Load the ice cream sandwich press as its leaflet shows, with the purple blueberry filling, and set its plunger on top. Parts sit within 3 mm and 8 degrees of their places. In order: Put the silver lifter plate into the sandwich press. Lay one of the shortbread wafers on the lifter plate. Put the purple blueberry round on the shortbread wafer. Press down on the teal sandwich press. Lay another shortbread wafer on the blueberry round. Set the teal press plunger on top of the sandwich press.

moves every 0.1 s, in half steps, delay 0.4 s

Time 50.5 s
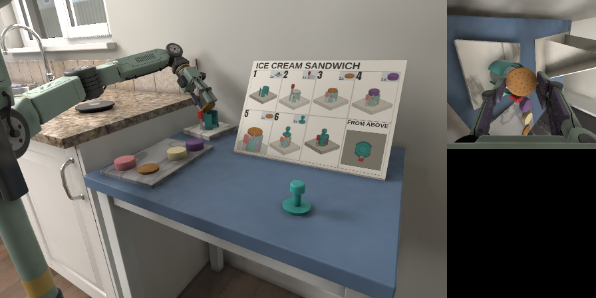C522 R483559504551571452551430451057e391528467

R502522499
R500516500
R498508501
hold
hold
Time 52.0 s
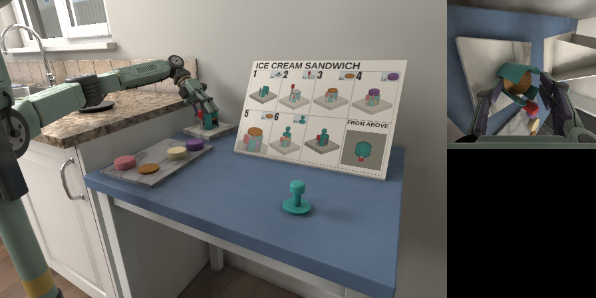C522 R483569504551571451551429451070e390534468

R497496502
R497480502505500507500
R500460500511500512500
R503434498517502517500
R501420492521500522497
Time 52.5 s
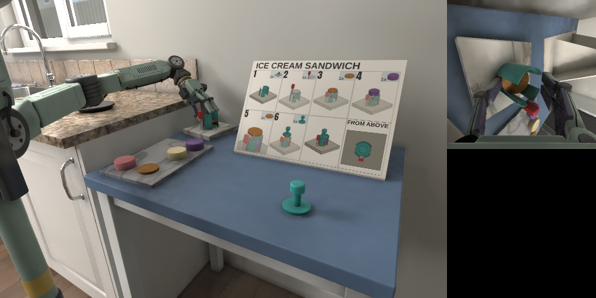C522 R483570504551571451551429452074e390534468

R494432465523500525500
R489456434523500525500
R484480413522500524500
R481494401521500522500
R479506399520500520500
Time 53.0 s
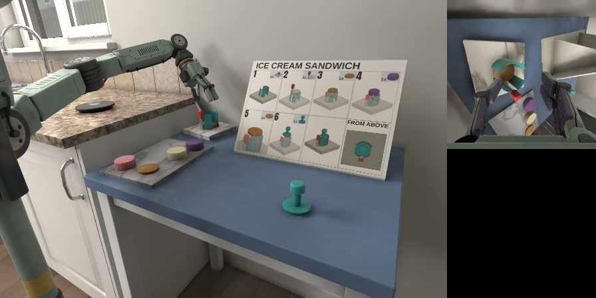C522 R483555502540583462561445443071e393522466

R481512398518502522500
R482524402518502522500
R483538404518500522500
R484546416517500520500
R488548432516500518500
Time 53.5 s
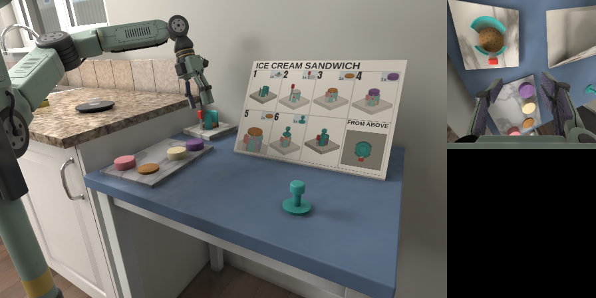C522 R478552477521596481570472434071e381505461

R494540460512500513500
R497528485506500508500
R500516497
hold
R500500500500500500500
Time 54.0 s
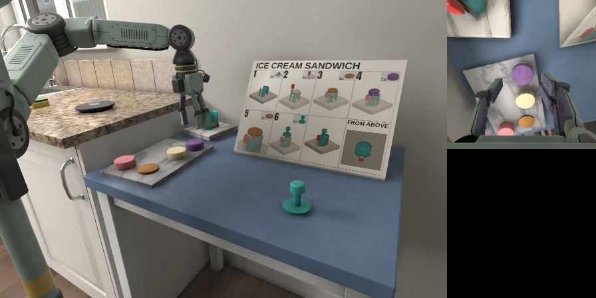C522 R474563456503600498573496431071e382494455

hold
hold
hold
hold
R500506500
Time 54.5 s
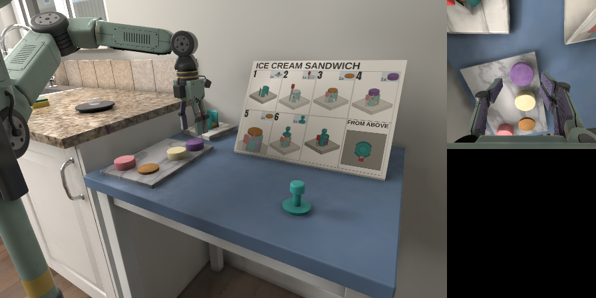C522 R474565455500600499573500431071e384493455

R501520502500502500500
R501530502
R502536499
R502532499502500499491
R500526500
R500514500500500500480
hold
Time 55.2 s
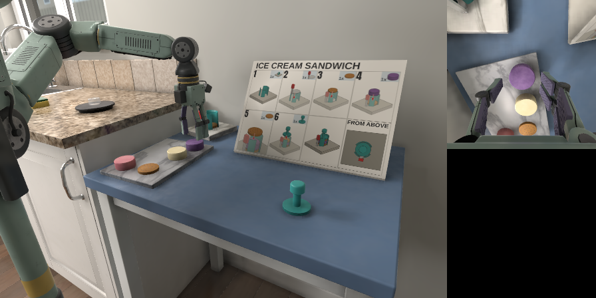C522 R474570455500600499572500431071e385495456

R500500500
R500500500500500500494
hold
hold
hold
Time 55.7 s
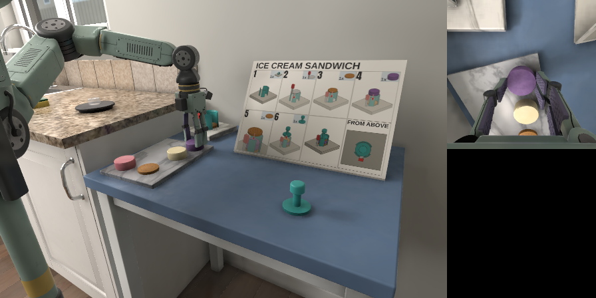C522 R475575455500600500572500431053e386497457

hold
R500490500
R498474501
R499448506498500497500
R502422513491500491500
R504416529485498486500
R507424551482498481500
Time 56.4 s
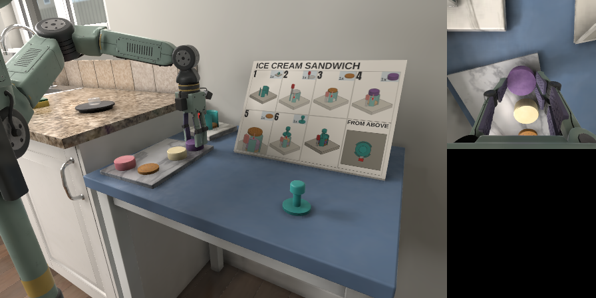C522 R475574455500600500572500431053e386497457

R511440573482500481500
R514454588482500481500
R515470593482500481500
R515482597483500480500
R518492600483500480500
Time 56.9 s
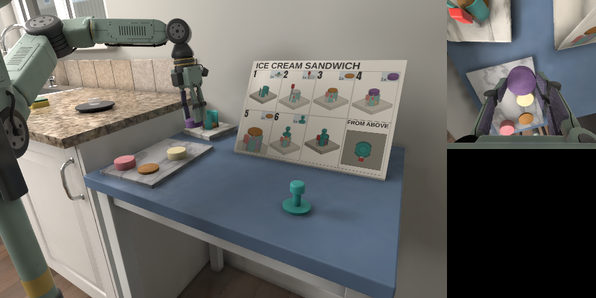C522 R475555461510599491572486432053e379496456

R518500600483500480500
R516510594484500482500
R514522581487498485500
R511530556490498490500
R506530525497500495500
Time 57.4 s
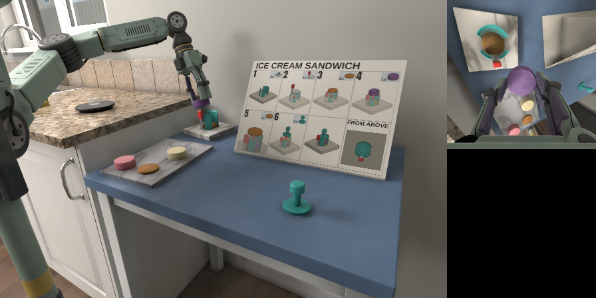C522 R479547486527592473567462436053e383508462

R503522508
hold
hold
hold
hold
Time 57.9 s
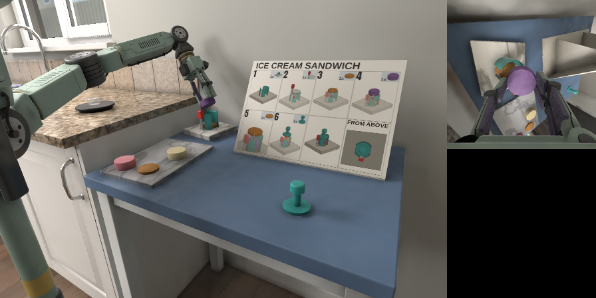C522 R482553504538585463561447442053e396519464

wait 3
R499504498
R499512498
R498520501
R500526500
R500530500
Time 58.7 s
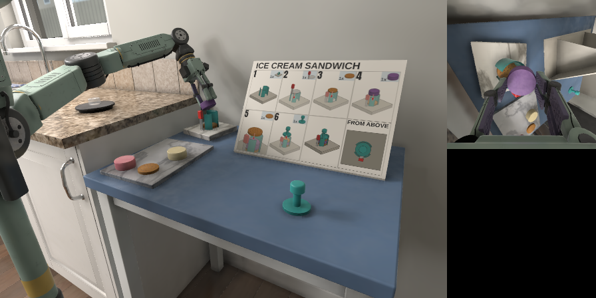C522 R482554504538585464562447441053e396519465

R498530501
R498530501
R500528500
R500526500
R500518500
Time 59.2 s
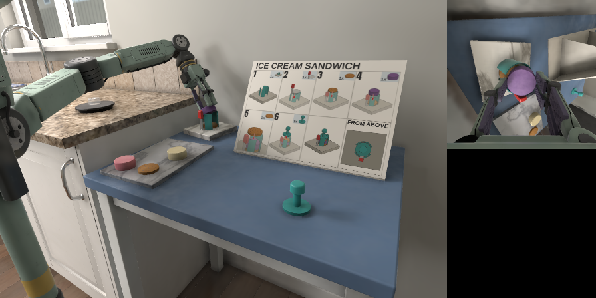C522 R482560504538585464562447441053e394522466

R499510498
hold
hold
R500500500500500500510
hold
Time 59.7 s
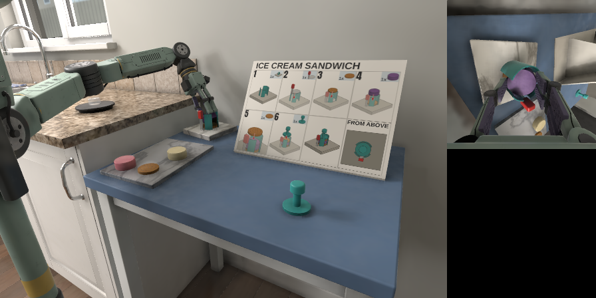C522 R482567504538585464562447441053e393526466

hold
hold
R500496500
R500478500503500505500
R499456496510500510500
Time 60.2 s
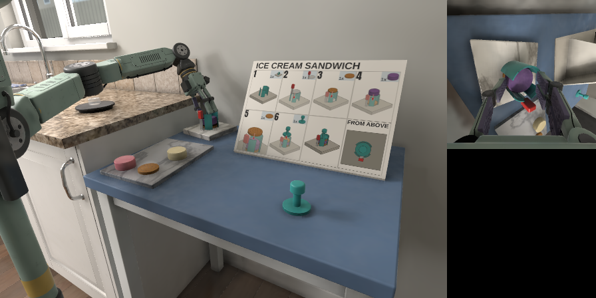C522 R482567504538585464562447441060e392526467

R497436485516502516500
R491430470518504519511
R478450442514506517500
R464480415511510512500
R457500405509510509500
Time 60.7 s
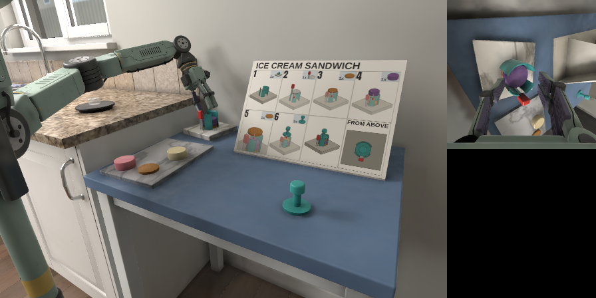C522 R482560504534588468564453439063e393522466

R455502399509510509500
R457504398507512510500
R458508400506512508500
R459512401506512508500
R456514401507512507500
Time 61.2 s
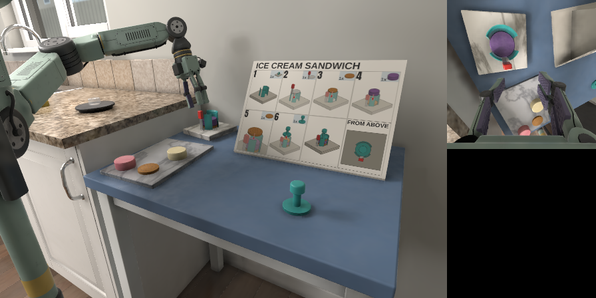C522 R474552484521595478564470429063e381508462

R458514400507510507500
R457516398507510507500
R458516400507512507500
R457516403507512507500
R458516400507510507500
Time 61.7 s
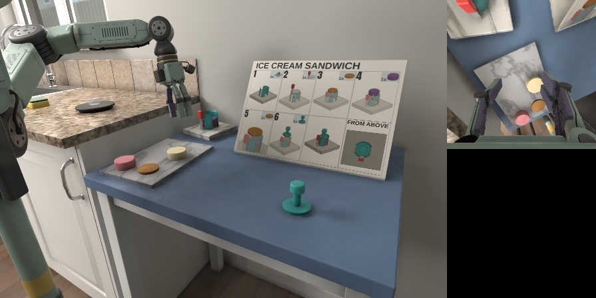C522 R462555457512598485558481421074e367500458

R459518401507510507500
R465532417507512507500
R471544432507512507500
R485542462505508504500
R493534483503504500500
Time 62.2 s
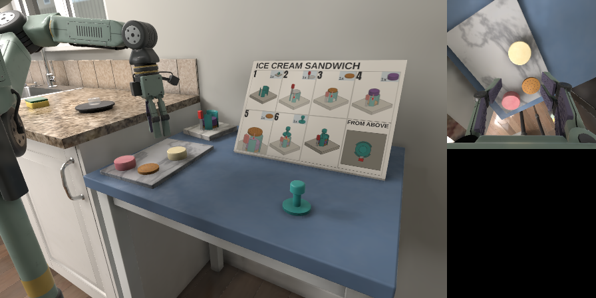C522 R451559430504600494551493414074e360492451

R499518496500502500500
hold
hold
hold
hold
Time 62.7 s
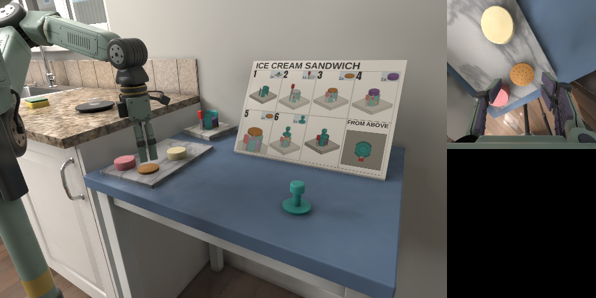C522 R446569418500600500545500410074e363488449

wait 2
R500506500
R500520500
R500532500
R499536498
R499532498500500500491
R500524500
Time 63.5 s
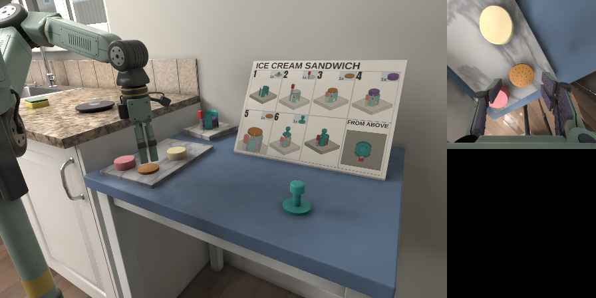C522 R446570418500600500544500410074e363488450

R500514500500500500482
hold
R500502500
hold
hold
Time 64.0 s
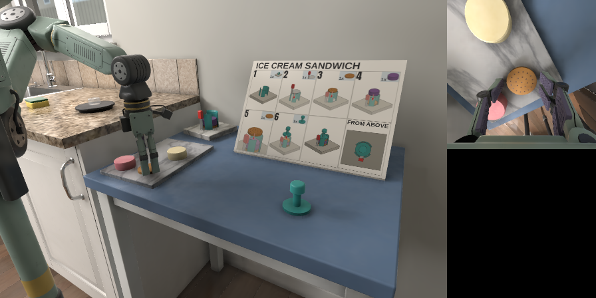C522 R446578418500600499545500410064e366490451

hold
R500490500
R500470500
R503444508499498498500
R508422519495494496500
R517422542490490497500
R530444569489488495500
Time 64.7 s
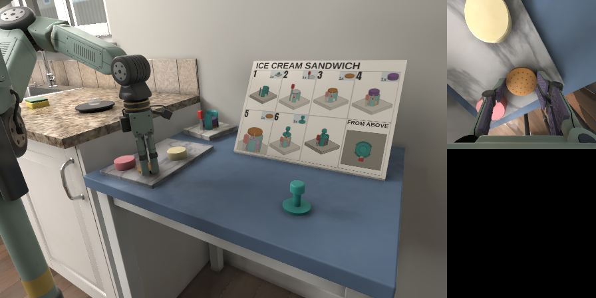C522 R446577418500600499544499410057e366490451

R540470587489490495500
R543480597489490495500
R543484597491490494500
R544486599493490493500
R545486598493490493500
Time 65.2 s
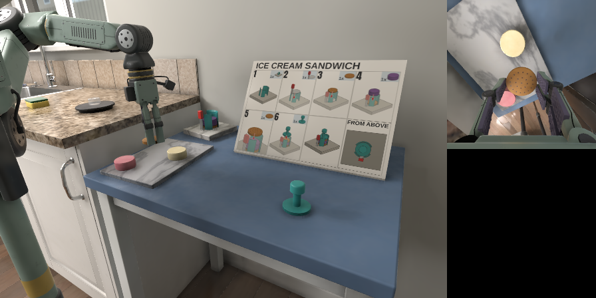C522 R451560429504600493551492414057e360490450

R543486595493490493500
R541486596493488493500
R543488597494488492500
R544490596494490492500
R545494598493490493500
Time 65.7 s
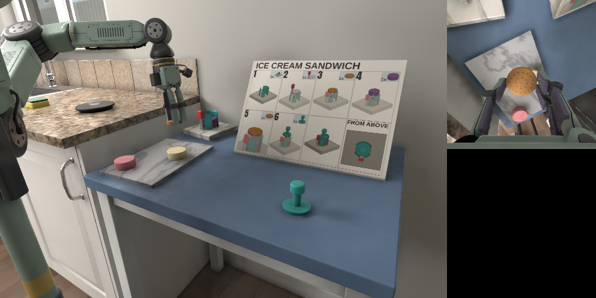C522 R462556455510598484557481420057e365498456

R545496598494490492500
R544500596494490492500
R541504591494490492500
R539512585495490493500
R529520565497490495500
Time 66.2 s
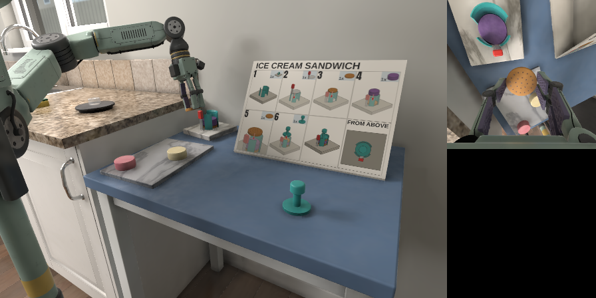C522 R474553482519596477563471428057e378506461

R516526533499494496500
R505520511
R502510503
hold
hold
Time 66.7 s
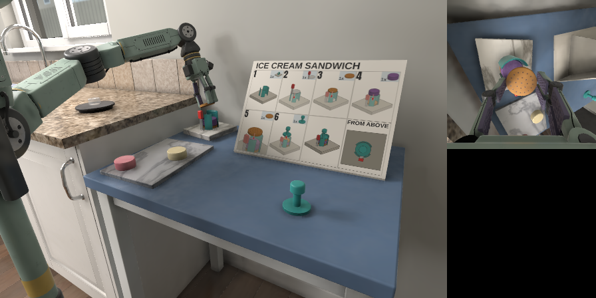C522 R483556503526593473567463436057e397515463

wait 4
R500502500
R499508498
R499516498
R500520500
R501522502
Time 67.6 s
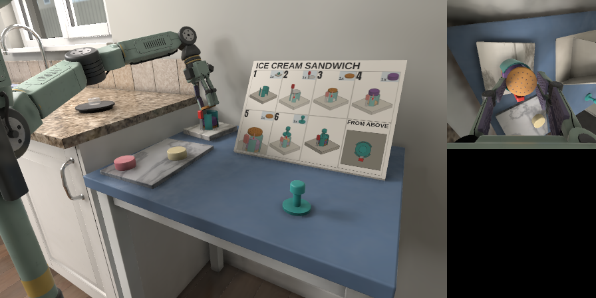C522 R483558503527593474567463436057e397516463

R500520500
R500516500
R500512500
R500508500
hold
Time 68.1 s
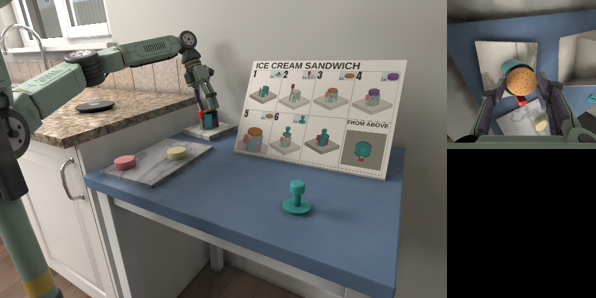C522 R484562503527593474567463436057e396518464

hold
R500500500
hold
R500500500500500500509
hold
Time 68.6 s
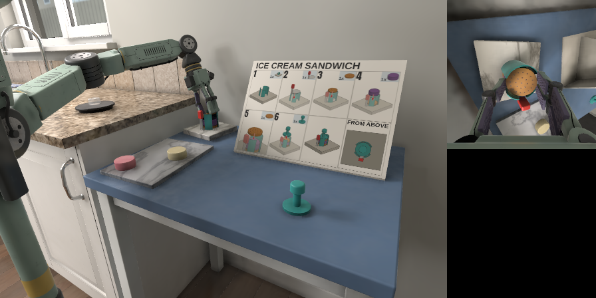C522 R483565503527593474567463436057e395519465

hold
hold
R500488500501500502500
R502468499505498507500
R503450483510498510494
R503444459512500513500
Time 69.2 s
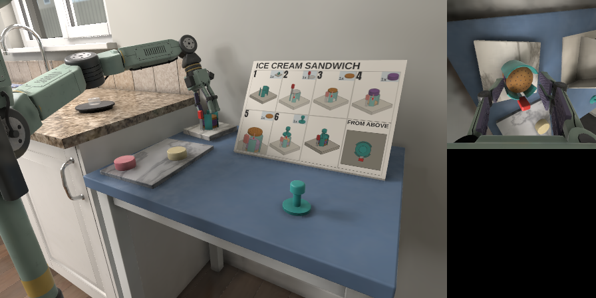C522 R483565503527593474567463436066e395519465

R501454433511500512500
R502476407509500509500
R502496396503500505500
R502502390502500503500
R502500393502500503500
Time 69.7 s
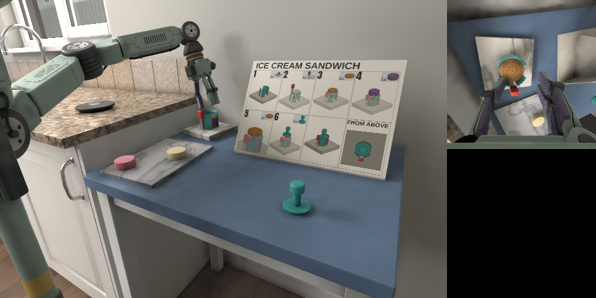C522 R484554497520596481570473434060e397512462

R504500392501502504500
R509500393501502504500
R518502391502500503500
R526502395502500503500
R534502397501500504500
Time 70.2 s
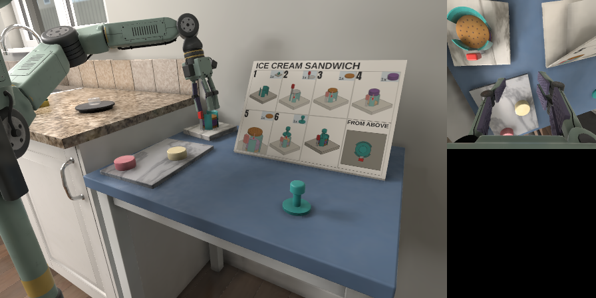C522 R484553469515598487571480433060e387502459

R543502403501500504500
R550502405503500505500
R554502410503500505500
R558502409502500503500
R558502409504500502500
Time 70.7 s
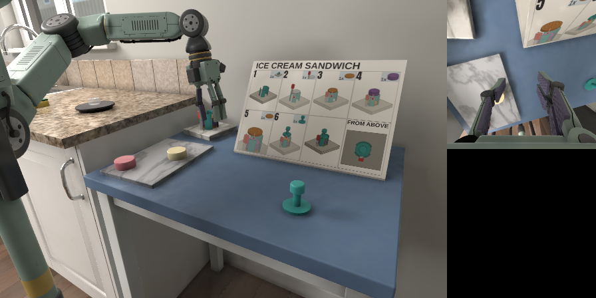C522 R491553440511599489572484432060e393495455

R558502409504500502500
R556502410504500502500
R558502412504500502500
R558500409502502503500
R558502409502502503500
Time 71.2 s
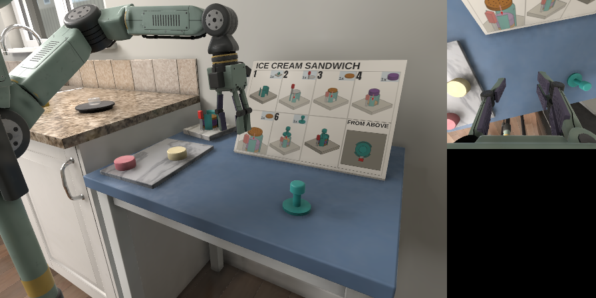C522 R507554415507600493573490432060e413491446

R558502406504500502500
R558502406504500502500
R556506413504500502500
R552510418504500502500
R539518438504500502500
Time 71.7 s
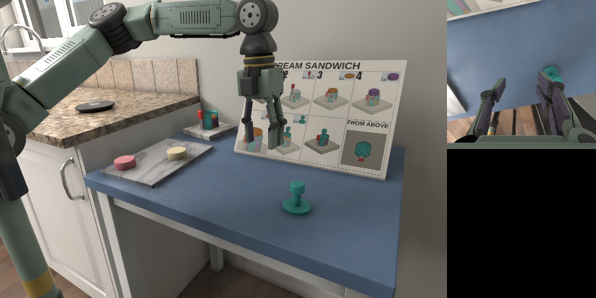C522 R523554390503600496572495431060e436493431

R519524469
R506522491
R500510500500500500500
R501502502
hold
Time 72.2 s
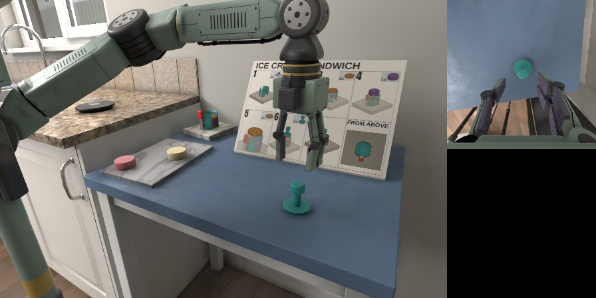C522 R535557369500600500573500431060e454499411

R500500500
hold
hold
hold
R500510500
R500528503
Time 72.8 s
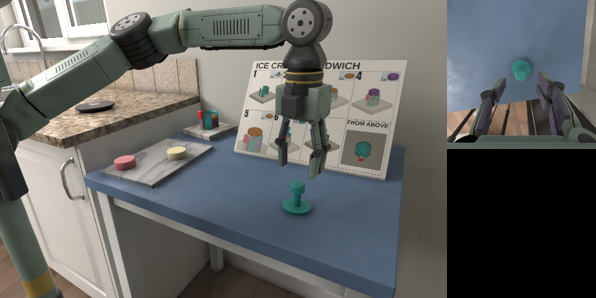C522 R536559369500600500573500431060e455501410

R500540503
R500540503
R500536500500500500478
R500530500
R499520498500500500464
R500510500
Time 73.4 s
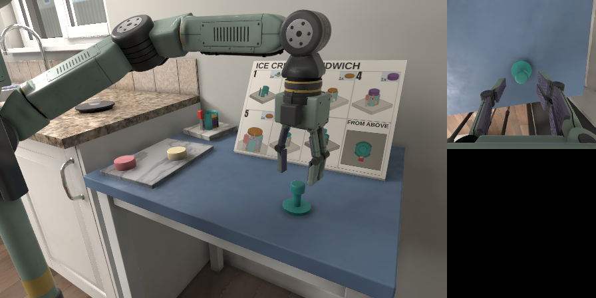C522 R536564369500600500573500431060e456503411

R500502500
hold
hold
R500500500499500498491
hold
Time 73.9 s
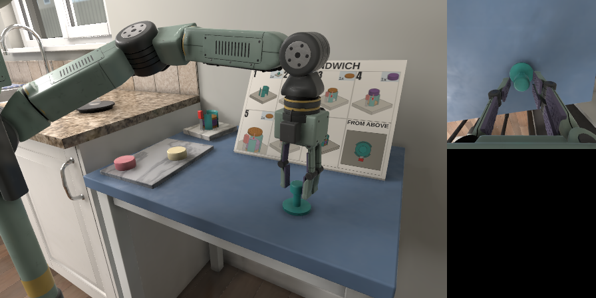C522 R535571369500600500573500431038e456505413

R500500500500500500500
hold
hold
R500496500
R500480500
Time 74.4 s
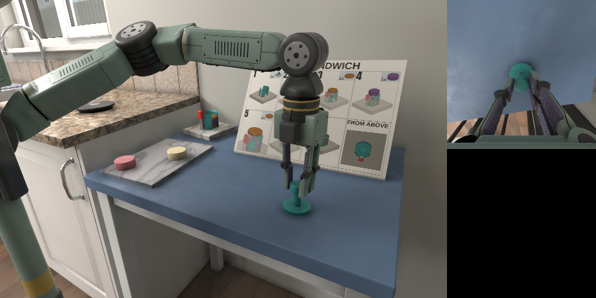C522 R535571369500600500573499431028e456505413

R500458503
R496430505500494500500
R490414514500488500500
R475422540500484500500
R459448566501480502500
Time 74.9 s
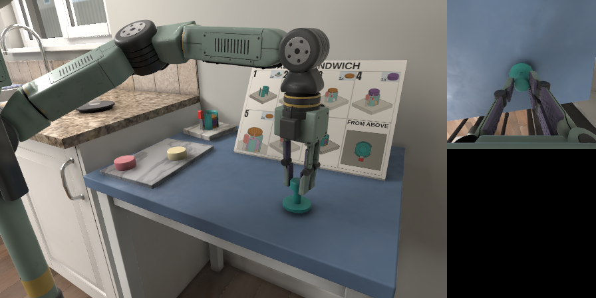C522 R535568369500600500573500431028e456505413

R449472581501482502500
R446488586500484500500
R444496587498484501500
R444496587500484503500
R444494590501484502500
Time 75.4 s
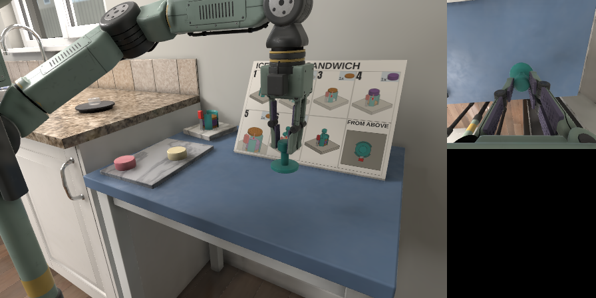C522 R529551380501600500581500442028e449495417

R445494588501484502500
R446496586500484503500
R446496586500484503500
R444496587500484500500
R445494588500484500500
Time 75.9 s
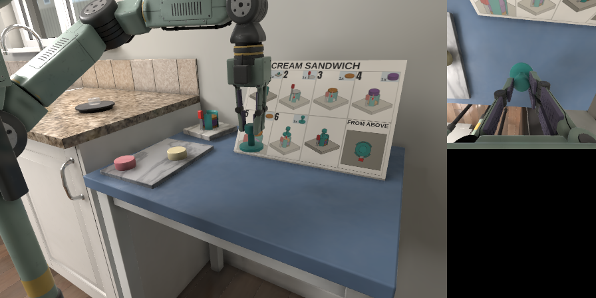C522 R514549404501600500589499454028e430490434

R447494587501484502500
R451494587501484502500
R458494592500484500500
R464494597500484500500
R474496597501484502500
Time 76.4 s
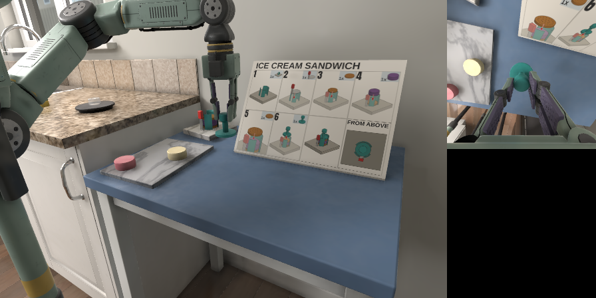C522 R499548428501600500595499469028e412489446

R482496599501484502500
R489496601500484500500
R490496603500484500500
R491496600501484502500
R493498601503484500500
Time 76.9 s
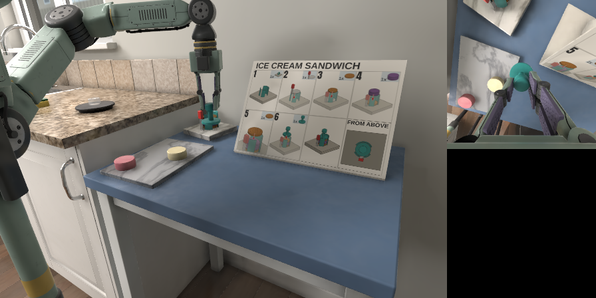C522 R489546453500600500599500483028e399490451

R493498603502484499500
R493500601502486499500
R493502596503486500500
R495504582503486500500
R498512553502490499500
